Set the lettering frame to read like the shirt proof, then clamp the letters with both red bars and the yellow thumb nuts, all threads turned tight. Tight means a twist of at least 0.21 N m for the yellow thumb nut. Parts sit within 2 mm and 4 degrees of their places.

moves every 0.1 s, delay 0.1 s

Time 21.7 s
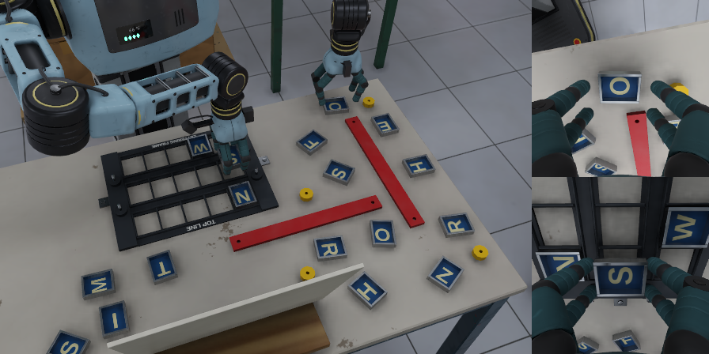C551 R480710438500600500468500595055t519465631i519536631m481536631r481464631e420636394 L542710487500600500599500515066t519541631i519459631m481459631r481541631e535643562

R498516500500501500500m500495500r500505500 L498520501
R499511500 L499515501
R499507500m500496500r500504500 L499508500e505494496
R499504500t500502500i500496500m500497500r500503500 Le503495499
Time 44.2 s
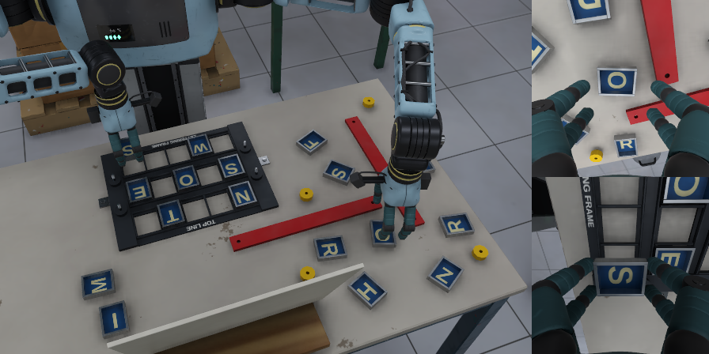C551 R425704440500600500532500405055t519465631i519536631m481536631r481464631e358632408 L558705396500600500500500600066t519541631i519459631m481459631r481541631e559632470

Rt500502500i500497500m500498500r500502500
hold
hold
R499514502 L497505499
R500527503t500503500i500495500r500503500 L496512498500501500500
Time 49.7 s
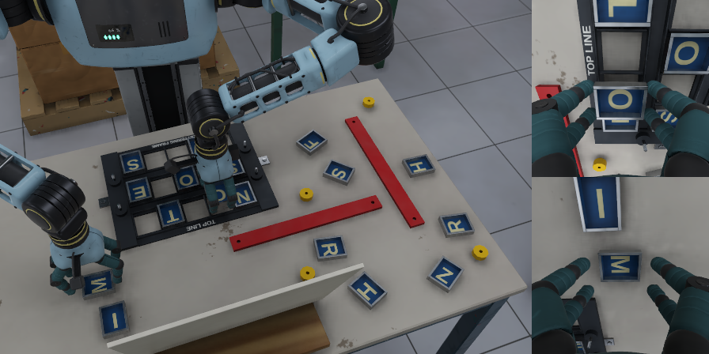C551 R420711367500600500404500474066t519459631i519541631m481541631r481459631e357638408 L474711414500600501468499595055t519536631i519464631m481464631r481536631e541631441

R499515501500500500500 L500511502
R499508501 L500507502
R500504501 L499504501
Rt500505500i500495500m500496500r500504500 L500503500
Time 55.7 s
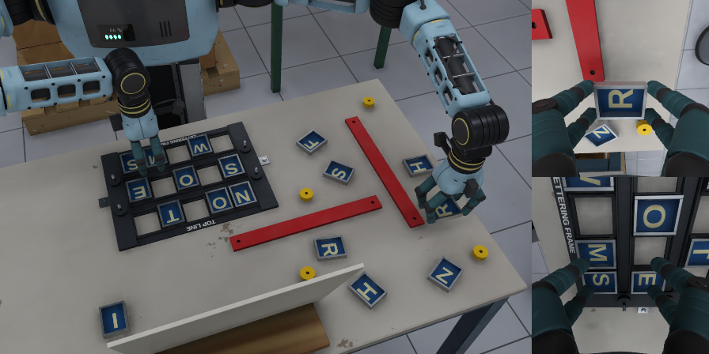C551 R436704432500600501531501405066t519459631i519541631m481541631r481460631e366632406 L583705401500600500596500528055t519536631i519464631m481465631r481536631e559633473

R494497416 L415497514501472501500t500496499i500505499m500504499r500496499
R494498415e492501503 L414498515500472501500i500506499m500506499r500495499e501498509
R494499415e500501500 L414498515500471502500
R494500415 L413498516500472502500t500497500i500505500m500504500r500497500
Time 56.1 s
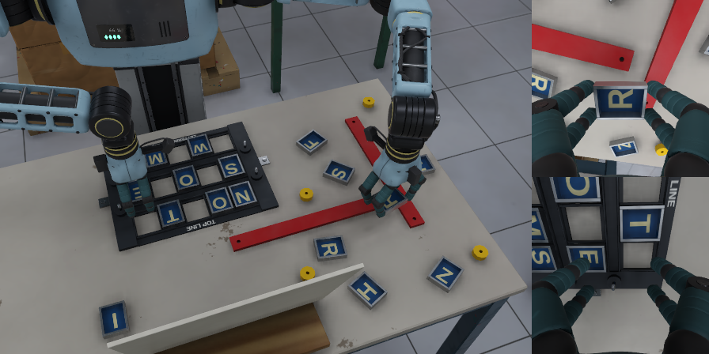C551 R435703405500600501531501405066t519459631i519541631m481541631r481460631e360632408 L555703406502600500582499557054t519535631i519465631m481465631r481536631e561634481

R493501415498501500500 L413499516500472502500t500498500i500504500m500503500r500498500
R494502416 L413500516501472501500i500503500m500502500e496492476
R494504419 L414500515501472501500r500498500e493490465
R495506425 L414500515500472501500m500503500e489488457
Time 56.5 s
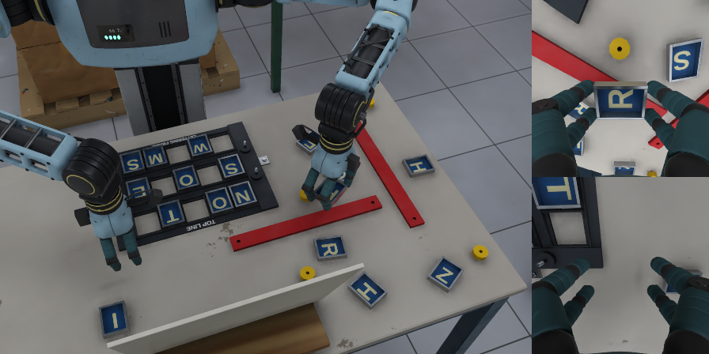C551 R432703376500600502531502405066t519459631i519541631m481541631r481460631e364633407 L527703411501600499560500580055t519536631i519465631m481465631r481536631e560633478

R495510438 L414500515500472502500t500497500i500504500m500504500r500497500e483489449
R496513454 L414501516500472502500e475490442
R497511473 L413501516500471502500i500505500r500496500
L413501516500471501500i500505499r500497500
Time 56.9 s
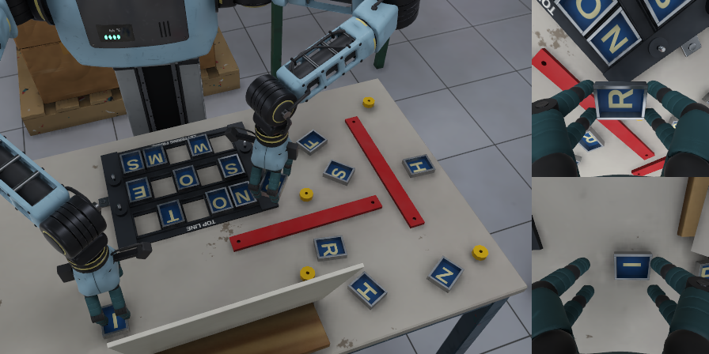C551 R431706353500600502530502405066t519459631i519541631m481541631r481460631e377637406 L498703415501600500530500595055t519535631i519464631m481465631r481536631e555629462

L413501516500472501500i500504499
L413502516500472502500t500498500m500503500r500498500e440499437
L416503515500473502500i500503500
L421505514500475502500
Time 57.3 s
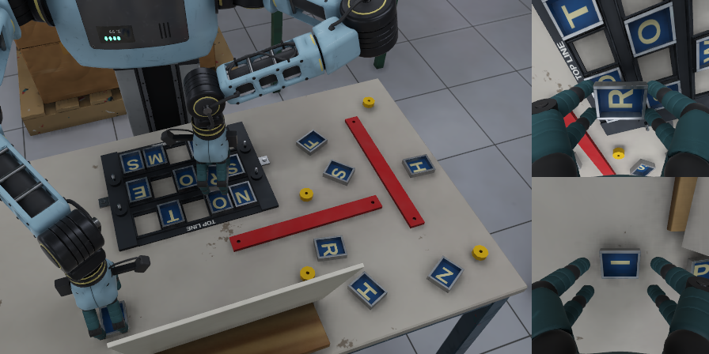C551 R430707350500600500530500405066t519459631i519541631m481541631r481460631e380639406 L470704420502600500498501600055t519536631i519465631m481465631r481536631e539627440

L435508513500479501500t500497500i500504500r500496500
L450511511500484501500t500496500i500505500m500504500
L470509507500490502500
L485505504t500497500
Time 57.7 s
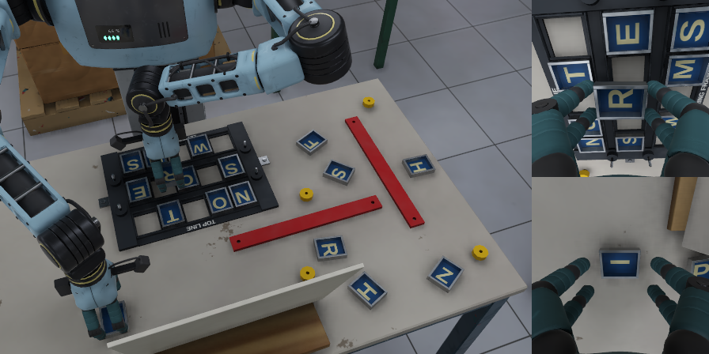C551 R430708349500600500530500405066t519459631i519541631m481541631r481460631e380639406 L447706424502600500472501596055t519535631i519464631m481465631r481536631e519629426

Lt500498500i500504500m500503500r500498500
Lt500499500i500503500m500502500r500499500
Li500502500
Lt500498500i500503500
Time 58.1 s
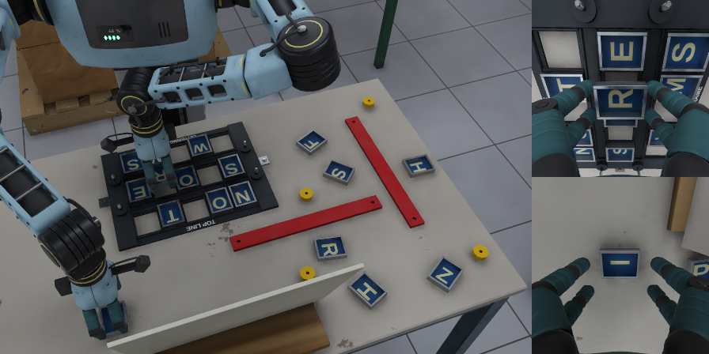C551 R430708350500600500530500405066t519459631i519541631m481541631r481460631e380639406 L443707425500600500468500595055t519535631i519464631m481465632r481536631e516631425

R500504501 L500504501t500497499i500505499m500504499r500497499
R499511501500501500500 L500513502500501500500t500496499i500506499m500505499r500496499
R499519501 L500519502
R499523502 L500519502t500497500i500504499m500503499e494506498
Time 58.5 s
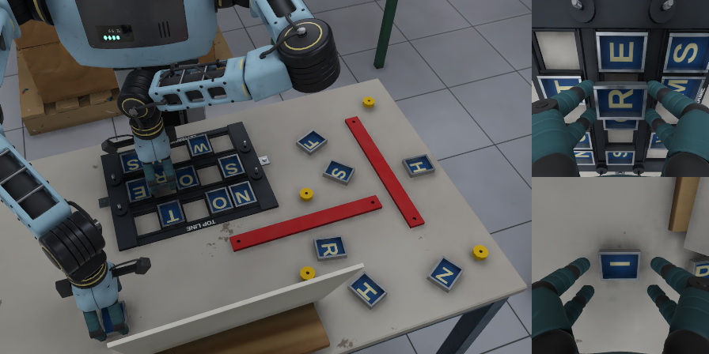C551 R430710349500600500530500405066t519459631i519541631m481541631r481460631e380640406 L443710425500600500468500595054t519535631i519465631m481465631r481536631e516632425

R500521502 L500516501t500498500r500498500e497506498
R500514501 L500511501i500503500m500502500e497505499
R500508502 L500508501e498506499
L500505501t500497500i500504500m500503500r500497500e499503500
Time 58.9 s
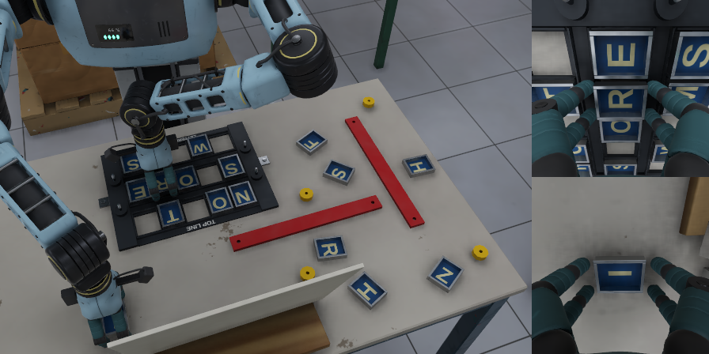C551 R430716349500600500530500404066t519459631i519541631m481541631r481460631e382643407 L443715425500600500469500595055t519535631i519464631m481465631r481536631e515634424

R500501501t500505500i500495500m500495500r500505500 Li500505500m500505500r500496500
R499501501 L500501501
Rt500505500i500495500m500495500 L500500501t500498500i500503500m500502500r500498500
Rt500507499i500488499m500488499r500511499 L500499501t500500499i500499500m500499500r500501500
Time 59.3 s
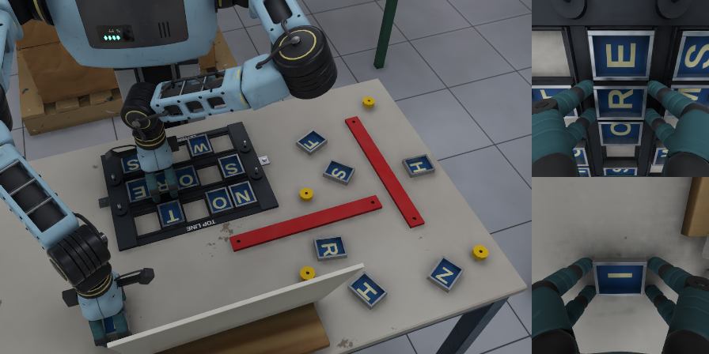C551 R430717349500600500530500404058t519463631i519537631m481537631r481463631e382644407 L443716425500600500469500595055t519535631i519464631m481465631r481536631e515635424

R500498501t500501500i500499500m500499500r500501500 L500495501t500502500i500497500m500497500r500502500
R500496502t500506499i500491499m500491499r500509499 L500489501t500504500i500496500m500495500r500505500
R500490502t500510499i500485498m500485498r500516498 L500482501t500504500i500496500
R499482502t500509499i500487498m500487498r500513498 L500476501t500504500r500503500
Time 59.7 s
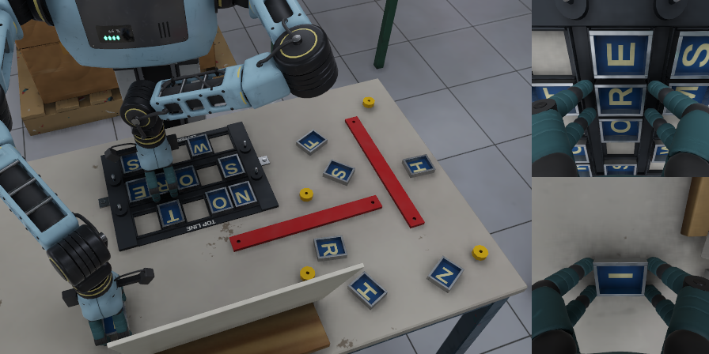C551 R430717349500600500530500404054t519465631i519535631m481535631r481465631e382644407 L443714425500600500469500595061t519538631i519462631m481461631r481539631e515634424

R499480501t500505500i500491499m500491499r500509499 L505476498500504500500m500498500
R499486502t500503500i500494499m500494499r500506499 L514480493500511499500
R501487508t500502500i500495500m500496500r500504500 L529484484500522499500
R504479520t500502500i500497500m500497500r500503500 L544488475500534500500
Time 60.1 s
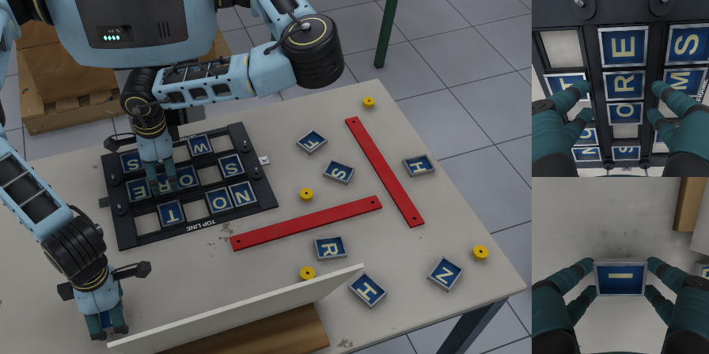C551 R430712350500600500530500404054t519465631i519535631m481535631r481465631e381641406 L446707424500600500476500597066t519541631i519460631m481459631r481541631e518630426

R507474538t500501500i500498500m500498500r500502500 L557490467500543500500
R510477557 L565494463500549500500e547495532
R512485573 L569496461500552499500e542495533
R513492583t500502500i500496500m500497500r500503500 L570498460500554499500
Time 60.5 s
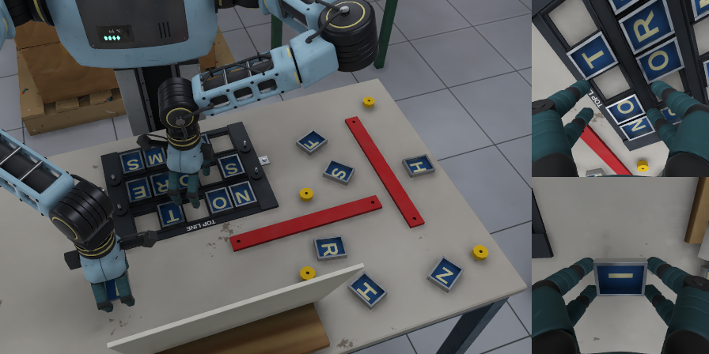C551 R433704362500600499530499404055t519465631i519536631m481536631r481465631e372636406 L465704412499600500525500597066t519541631i519459631m481459631r481541631e533628434

R514496588m500496500r500504500 L570498459500554499500
R515498590t500503500i500495500e493493501 L571499458500554499500
R515499591502499500500e502494500 L571499458499554499500
R515500591i500496500e510494499 L572500459499554499500
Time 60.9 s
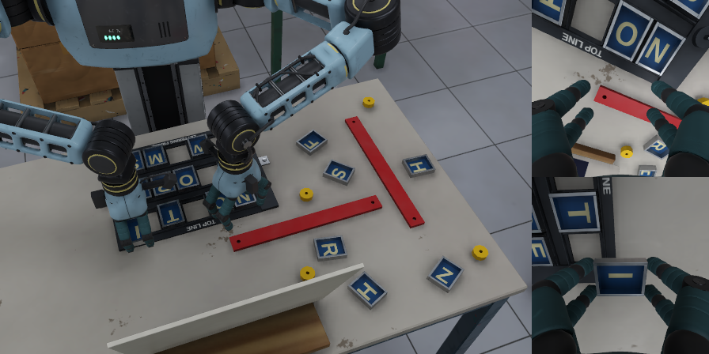C551 R438703391500600499530499404055t519465631i519536631m481536631r481465631e365633407 L488703398499600501578500563066t519541631i519459631m481459631r481541631e544628445

R515501591t500502500 L571501459499554499500
R515501591i500497500m500497500r500503500 L571501459499554499500
R515502589501499500500t500501500m500498500 L571501458499554499500
R514505586i500498500r500502500 L571501459499554499500
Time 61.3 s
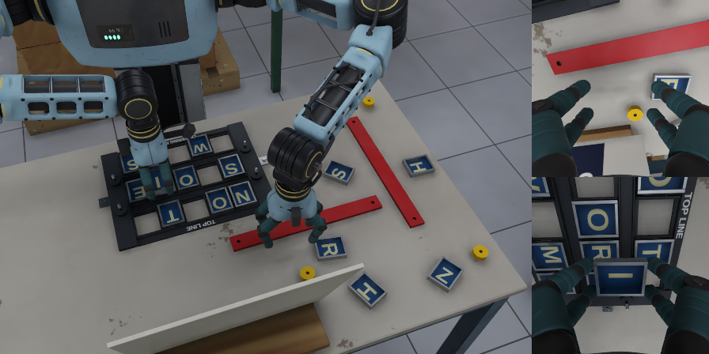C551 R444703421500600499530499405055t519465631i519536631m481536631r481464631e370631406 L512703383499600501600501505066t519541631i519459631m481459631r481541631e548630449

R512508575i500497499m500497499r500503499 L569502460499553499500e488508484
R509511561t500502499i500496499m500496499r500504499 L566504461499551499500e482509478
R505510542t500503499i500495499m500495499r500505499 L557507466499545499500e477510474
R502506523t500503500 L545511472499536498500
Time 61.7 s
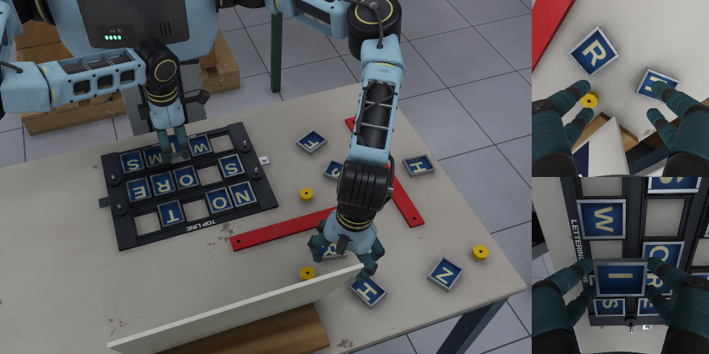C551 R449706445500600499531499405055t519465631i519536631m481536631r481465631e384633406 L536704370498600501584502446066t519541631i519459631m481459631r481541631e545633445

Rm500496500 L529511482498524498500
Ri500496500r500504500 L515508491
Rt500502500i500497500m500497500 L505503497
Rr500503500 L501500500499501499500
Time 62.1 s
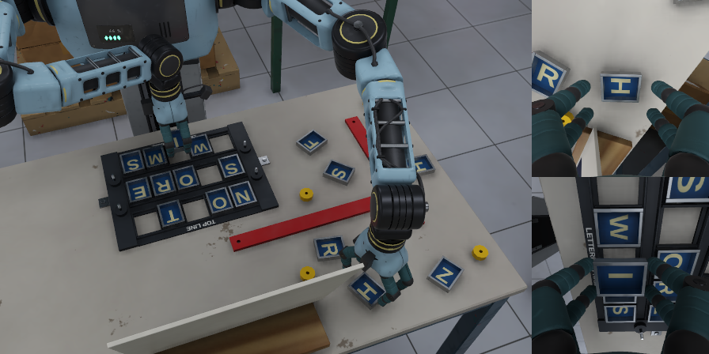C551 R449707449500600500531500405055t519465631i519536631m481536631r481465631e388634407 L546708363499600500567501426066t519541631i519459631m481459631r481541631e539637438

R499500501i500497500m500497500
hold
hold
L498499501
Ri500496500 L497499501
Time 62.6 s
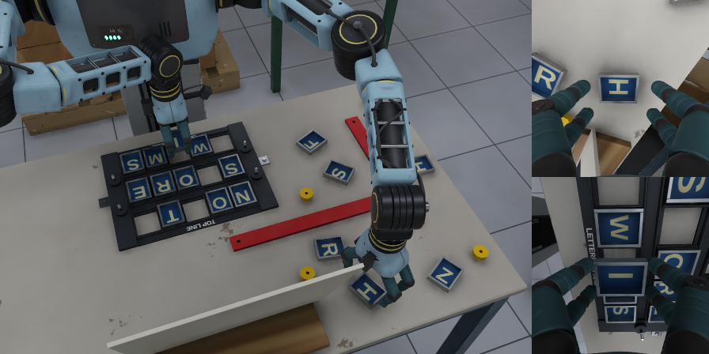C551 R449707449500600500531500405055t519465631i519536631m481536631r481465631e388634407 L546708363500600500566500425066t519541631i519459631m481459631r481541631e538637438

Rm500496500
hold
L498498501
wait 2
R499509502 L498507502
